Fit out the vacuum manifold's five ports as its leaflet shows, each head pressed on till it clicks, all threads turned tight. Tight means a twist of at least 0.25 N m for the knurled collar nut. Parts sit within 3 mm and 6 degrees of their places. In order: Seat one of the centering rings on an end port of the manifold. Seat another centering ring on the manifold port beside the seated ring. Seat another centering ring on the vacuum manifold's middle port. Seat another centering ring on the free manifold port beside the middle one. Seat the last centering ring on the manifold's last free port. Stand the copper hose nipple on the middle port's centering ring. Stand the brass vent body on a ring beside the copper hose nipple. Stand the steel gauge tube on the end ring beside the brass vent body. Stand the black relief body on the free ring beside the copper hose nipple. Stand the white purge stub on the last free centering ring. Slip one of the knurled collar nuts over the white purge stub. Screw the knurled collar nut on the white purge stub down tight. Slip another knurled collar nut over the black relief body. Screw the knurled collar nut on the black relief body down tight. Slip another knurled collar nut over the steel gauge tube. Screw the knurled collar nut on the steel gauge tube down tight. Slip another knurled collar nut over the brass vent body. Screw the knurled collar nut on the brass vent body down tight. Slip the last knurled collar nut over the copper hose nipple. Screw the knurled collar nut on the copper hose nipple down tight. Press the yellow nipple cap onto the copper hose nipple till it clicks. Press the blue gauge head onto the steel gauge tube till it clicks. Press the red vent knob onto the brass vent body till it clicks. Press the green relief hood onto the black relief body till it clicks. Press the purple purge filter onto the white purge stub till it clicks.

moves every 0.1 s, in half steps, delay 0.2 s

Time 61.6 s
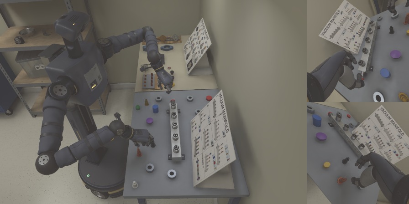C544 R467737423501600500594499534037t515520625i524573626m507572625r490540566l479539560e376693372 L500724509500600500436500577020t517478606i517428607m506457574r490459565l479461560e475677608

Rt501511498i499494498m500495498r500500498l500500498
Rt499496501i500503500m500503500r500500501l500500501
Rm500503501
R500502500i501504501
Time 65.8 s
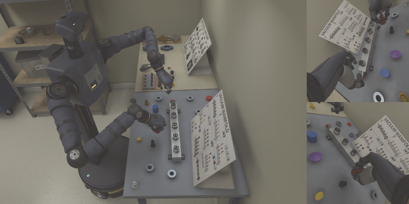C544 R490730443499600500593500536012t515532624i524558625m506560625r490541557l478541551e408698383 L500724509500600500436500577020t517478606i517428607m506457574r490459566l479461560e475677608

R575494554m500490496
R557506540
R535516526
R514514511
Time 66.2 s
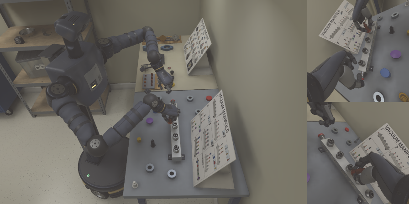C544 R508727455499600500593501536011t515533624i524558625m506560625r490543556l478542551e426697396 L500724509500600500436500577020t517478606i517428607m506457574r490459565l479461560e475677608

hold
R500500497
hold
R500502500
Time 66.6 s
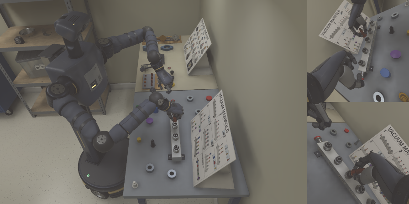C544 R512729459500600500593500536011t515533624i524558625m506560625r490543556l478542551e430698400 L500724509500600500436500577020t517478606i517428607m506457574r490459566l479461560e475677608

R499512502498500499500
R498522503497500498500
R498526503497500498500
R499526502498500496500
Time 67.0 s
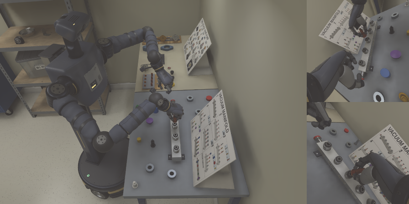C544 R513731459500600500593500536011t515533624i524558625m506560625r490543556l478542551e429698400 L500724509500600500436500577020t517478606i517428607m506457574r490459565l479461560e475677608

R500522500498500496500
R498514499
R498506499
R500502500
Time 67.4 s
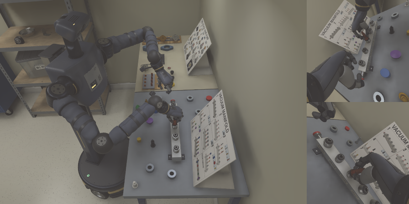C544 R512736459502600498593498536011t515533624i524558625m506560625r490543556l478542551e428701400 L500724509500600500436500577020t517478606i517428607m506457574r490459565l479461560e475677608

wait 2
Rt500508498i499498500m500495498
Rt500501500i500501500m500499500
Rt500499500i500501500m500501500
Rt500497500i500503500m500503500
Rt500496500i500504500m500504500
Rt500492500i500508500m500509500r500499502l500499501
